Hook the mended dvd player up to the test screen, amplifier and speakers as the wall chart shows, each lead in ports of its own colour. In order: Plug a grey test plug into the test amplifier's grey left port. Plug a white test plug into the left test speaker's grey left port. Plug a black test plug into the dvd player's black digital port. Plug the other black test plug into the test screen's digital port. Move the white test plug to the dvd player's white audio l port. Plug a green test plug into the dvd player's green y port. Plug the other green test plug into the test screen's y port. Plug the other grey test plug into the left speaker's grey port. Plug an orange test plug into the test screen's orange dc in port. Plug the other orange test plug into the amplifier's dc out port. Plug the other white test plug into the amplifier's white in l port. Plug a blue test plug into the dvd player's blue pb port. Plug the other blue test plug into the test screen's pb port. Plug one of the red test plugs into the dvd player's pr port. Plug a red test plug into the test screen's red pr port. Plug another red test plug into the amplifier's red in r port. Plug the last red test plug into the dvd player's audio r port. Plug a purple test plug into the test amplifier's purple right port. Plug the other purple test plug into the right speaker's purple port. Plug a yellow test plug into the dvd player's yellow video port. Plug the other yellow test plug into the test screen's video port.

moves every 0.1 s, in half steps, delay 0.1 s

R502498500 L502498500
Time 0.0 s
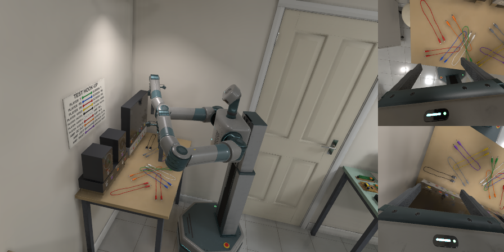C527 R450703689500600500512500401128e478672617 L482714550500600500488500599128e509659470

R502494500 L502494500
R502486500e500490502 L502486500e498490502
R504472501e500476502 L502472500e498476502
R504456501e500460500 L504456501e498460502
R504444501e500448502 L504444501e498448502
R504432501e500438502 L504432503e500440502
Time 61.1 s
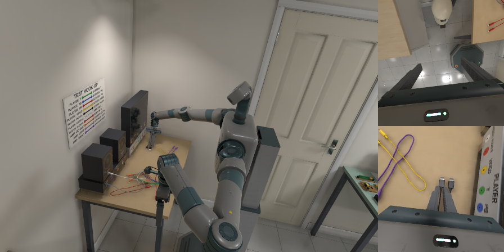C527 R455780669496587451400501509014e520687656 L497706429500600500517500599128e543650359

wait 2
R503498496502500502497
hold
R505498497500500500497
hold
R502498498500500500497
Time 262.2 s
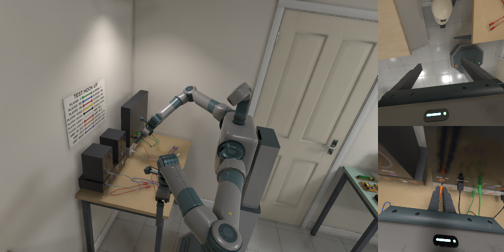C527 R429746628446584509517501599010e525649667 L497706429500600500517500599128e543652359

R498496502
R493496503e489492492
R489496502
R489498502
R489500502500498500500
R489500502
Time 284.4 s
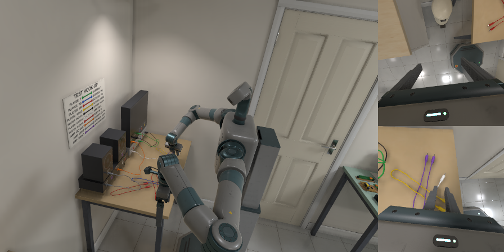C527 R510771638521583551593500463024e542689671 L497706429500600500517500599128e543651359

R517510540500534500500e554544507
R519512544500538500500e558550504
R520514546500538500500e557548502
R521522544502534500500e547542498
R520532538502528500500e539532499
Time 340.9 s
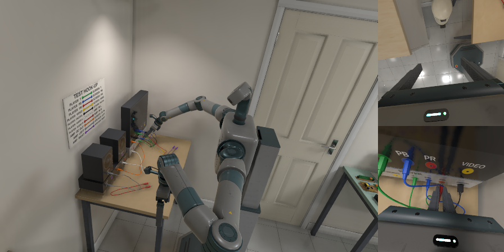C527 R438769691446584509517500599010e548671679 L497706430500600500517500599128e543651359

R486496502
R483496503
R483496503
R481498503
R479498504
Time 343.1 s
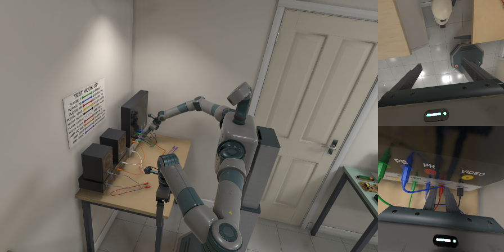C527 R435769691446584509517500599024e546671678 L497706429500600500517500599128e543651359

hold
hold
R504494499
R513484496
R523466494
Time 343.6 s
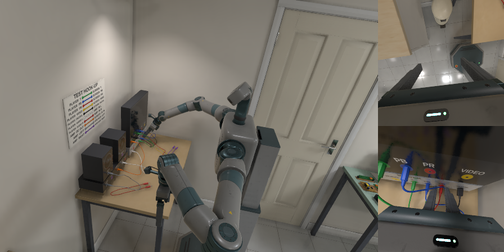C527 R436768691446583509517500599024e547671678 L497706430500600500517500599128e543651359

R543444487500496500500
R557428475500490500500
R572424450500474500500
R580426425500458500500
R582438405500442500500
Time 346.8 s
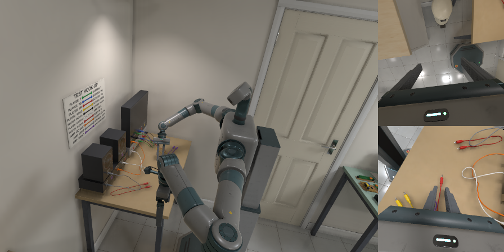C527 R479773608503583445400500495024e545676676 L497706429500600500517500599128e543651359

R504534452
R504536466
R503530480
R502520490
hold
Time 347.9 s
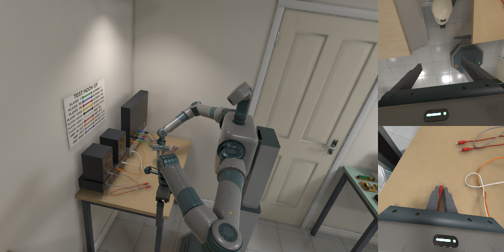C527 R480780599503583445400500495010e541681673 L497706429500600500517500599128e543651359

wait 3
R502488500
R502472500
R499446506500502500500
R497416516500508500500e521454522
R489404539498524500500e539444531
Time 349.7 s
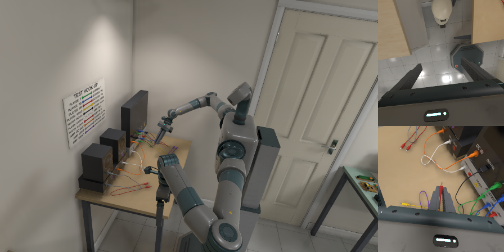C527 R466748642458583465437501577010e572660687 L497706430500600500517500599128e543651359

R460450623502578500500
R457450620502578500500
R454450622502576500500
R447460619502574502500
R436480611502568502500
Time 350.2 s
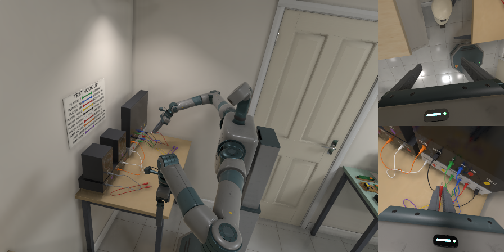C527 R457738667446584492487501599010e573657687 L497706430500600500517500599128e543651359

R429508591502554500500
R428538561502534500500e418516482
R439552534e424518481
R454552516e436518483
R470536507
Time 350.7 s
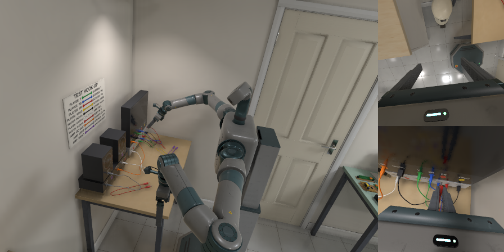C527 R443743682446584509516500599010e559660684 L497706430500600500517500599128e543651359

R486518502
R496506499
hold
hold
hold
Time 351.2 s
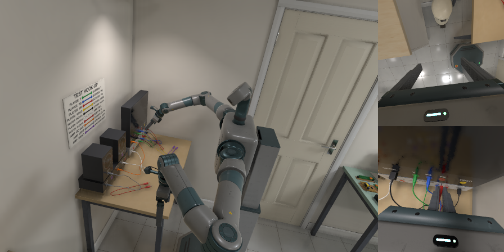C527 R440746683445583510517500599010e556661683 L497706430500600500517500599128e543652359

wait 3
R500498500
R496498501
R492498501
R489498502500502500500
R487496502
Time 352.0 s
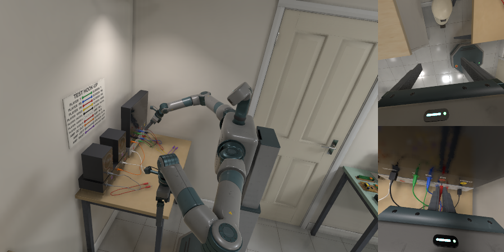C527 R439746683445583509516500599010e555661683 L497706430500600500517500599128e543652359

R489496502
R489496502
R489498502
R487498502
R486498502
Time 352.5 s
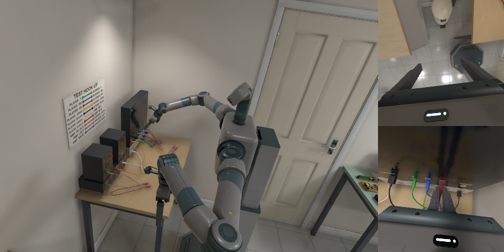C527 R436746683446584510517500599010e553661682 L497706430500600500517500599128e543652359

R485498503
R485498503
R483498503
R481498505
R479498504
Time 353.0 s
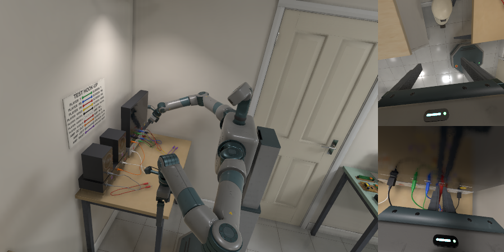C527 R434746684447584509517500599010e550662681 L497706429500600500517500599128e543652359

R479498504
R500498500500500502500
hold
R502498500501500504500
R500498500
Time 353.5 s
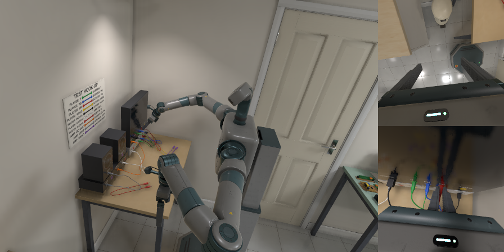C527 R434746684447584509517500599010e550662681 L497706430500600500517500599128e543652359

hold
hold
hold
R500496500499500504500
hold
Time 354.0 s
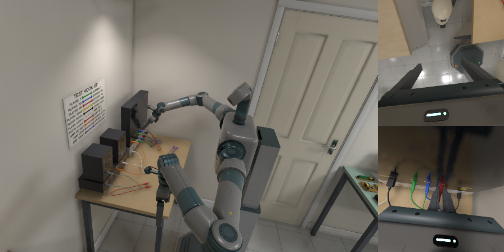C527 R434746684446584509517500599010e550662681 L497706429500600500517500599128e543652359

hold
hold
R500496500502500500514
hold
hold
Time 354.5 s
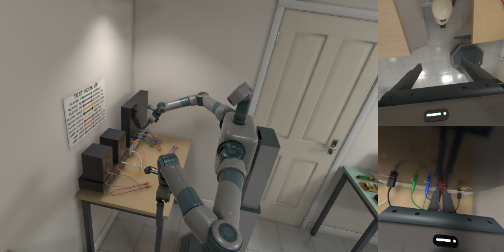C527 R434746684446584510517500599024e551662681 L497706430500600500517500599128e543652359

hold
R502498498500500502500
hold
R502496498
R513484498
R525468494
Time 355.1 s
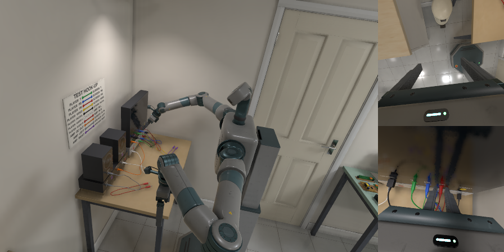C527 R434746684445583510517500599024e551662681 L497706430500600500517500599128e543652359

R547446486500496500500
R566434471500488500500
R585444446500470500500
R597468422500454498500
R602490404498440498500
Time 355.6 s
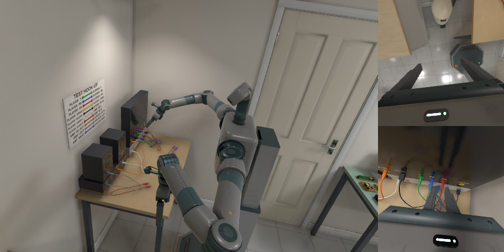C527 R445736678445583505508499600024e566658686 L497706430500600500517500599128e543652359

R604504394498434498500
R602512392498430498500
R603514390498430498500
R603514390498430498500
R603512388498430498500
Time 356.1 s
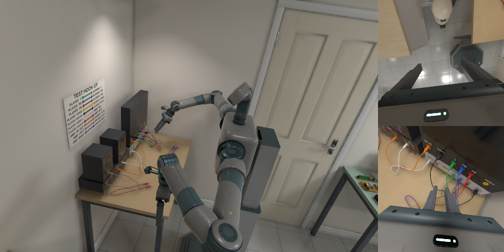C527 R466737657450584480462499592024e582658688 L497706430500600500517500599128e543652359

R599514387500428498500
R593514386500426498500e510498502
R583516387500424498500e488498500
R571516385498422498500
R557516384498418498500
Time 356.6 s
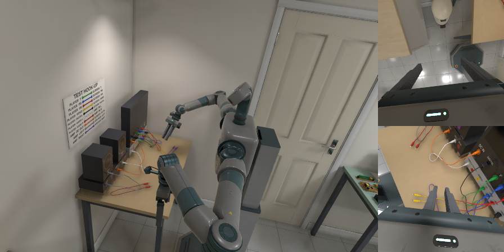C527 R486740634467585459421499562024e584658688 L497706430500600500517500599128e543651359

R545516384498416498500
R528516385500416498500
R516518387500416498500
R503516391500416500500e356518467
R492516393500416500500e344516454
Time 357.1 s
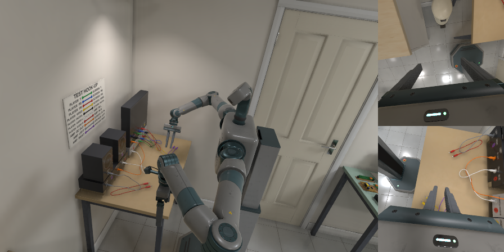C527 R493744611497585448400500506024e562661685 L497706430500600500517500599128e543652359

R484516394502416500500
R478516395502416500500
R472516396502414500500
R465516396502416502500
R459516399502416502500e339520378
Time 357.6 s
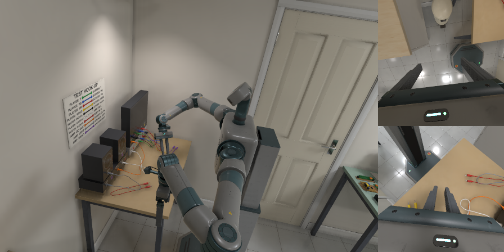C527 R489748589528585456415500447024e528665669 L497706429500600500517500599128e543652359

R452516400502416502500e345516363
R446514401502418502500e354516349
R442514404502418502500e368514339
R435516405502418502500e382514327
R431516409500418502500e396516317
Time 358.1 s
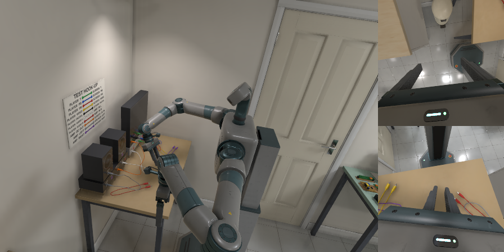C527 R478752568547586480461500408024e499669637 L497706429500600500517500599128e543651359

R427516408499418504500e409510310
R426516410499420504500e427514304
R428516412501420504500e445512304
R431518417501424504500e461514306
R441528429501434504500e478518326
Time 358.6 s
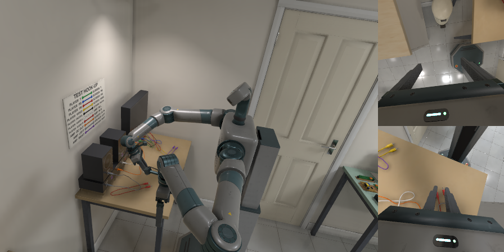C527 R462755548550586509519499402024e485672597 L497706429500600500517500599128e543652359

R453540445499448504500
R471546469499468504500
R484544487
R494530501
R499516504500498502500
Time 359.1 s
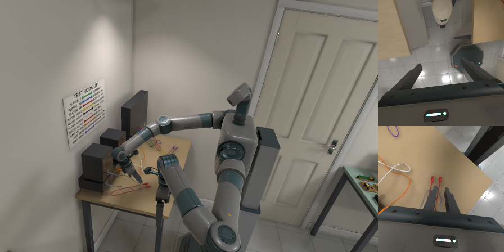C527 R454763539544587522546499411024e484677578 L497706429500600500517500599128e543652359

hold
hold
hold
hold
hold
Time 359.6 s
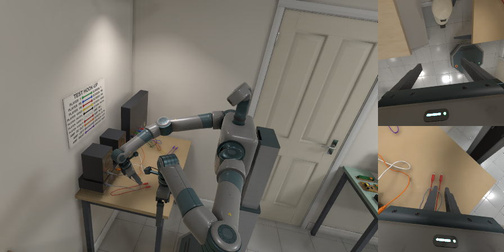C527 R454765539544587522547499411024e485677578 L497706429500600500517500599128e543652359

hold
hold
hold
R504498503
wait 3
R518498511
R535500520500502500500
R551504531500504500500
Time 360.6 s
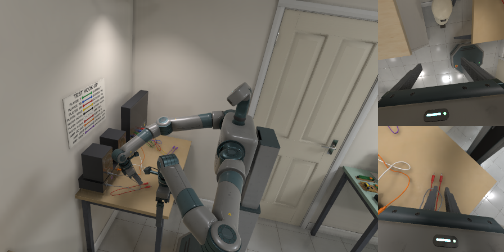C527 R456765540544587522546500411024e484677581 L497706429500600500517500599128e543652359

R561510535500504500500
R559526535500504500500
R548542527
R532558516
R517562507
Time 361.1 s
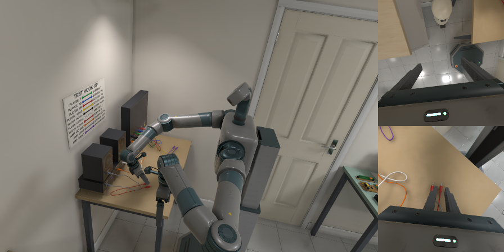C527 R466771546544587522544500410024e486679593 L497706429500600500517500599128e543652359

R510556504
R504544503
R504526503
hold
hold
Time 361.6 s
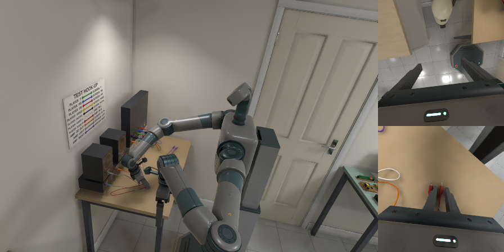C527 R467780547544587522544500410024e487685591 L497706429500600500517500599128e543652359

hold
hold
R502498500500500500476
hold
hold
hold
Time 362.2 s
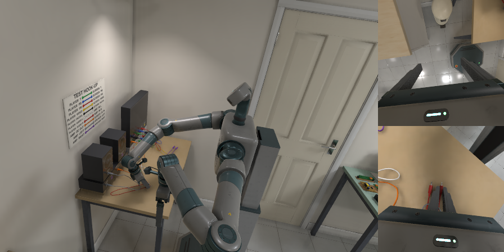C527 R467780547544587522544500410010e487685591 L497706429500600500517500599128e543652359

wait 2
R502490502
R502474502
R502446502500502500500
R504418501500506500500
R506390499500516498500
R511370496501530496500
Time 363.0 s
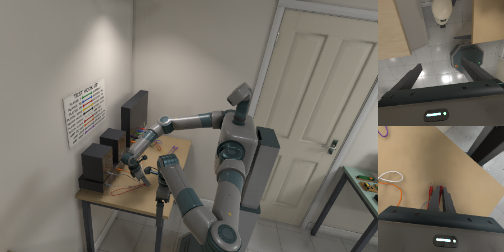C527 R467771546544587521543500409010e486678595 L497706429500600500517500599128e543652359

R515360495501546494500e495428552
R520360491501560492500e503428563
R522362492499568492500
R522364490500572490500
R522364490500572490500
